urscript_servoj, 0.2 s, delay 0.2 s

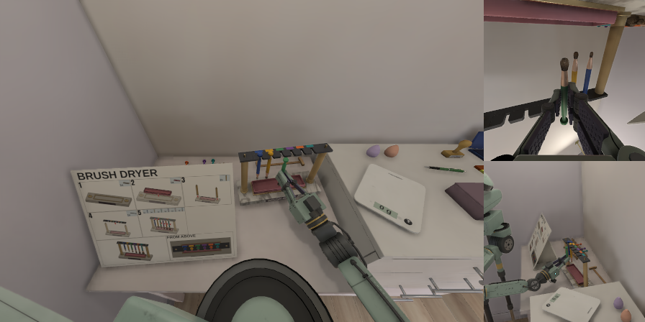R joints 112 81 -119 138 32 29 30, 606 -14 144, 68 70 24, -72 70 0, 10. Torso joints 611. Base. Camera 234 23 563, 68 20 -71, 28 -96 0
servoj([1.9471, 1.4104, -2.0694, 2.4003, 0.5550, 0.5086, 0.5322])
rq_move(233)
set_torso([0.611])
set_base([0.000, 0.000, 0.0000])

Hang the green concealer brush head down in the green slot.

servoj([1.8830, 1.3575, -2.0367, 2.3724, 0.5682, 0.4513, 0.5206])
rq_move(242)
set_base([0.000, 0.000, 0.0002])
